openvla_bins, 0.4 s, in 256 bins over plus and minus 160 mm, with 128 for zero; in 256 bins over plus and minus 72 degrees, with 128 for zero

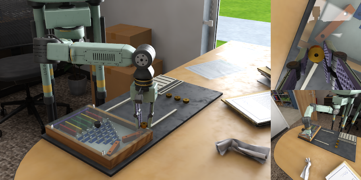R 32 114 1169, 2 91 42, -96 -9 25, 25. Base. Camera 668, -1 -91 -42

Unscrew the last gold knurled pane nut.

128 128 128 127 52 93 42 128 128 128
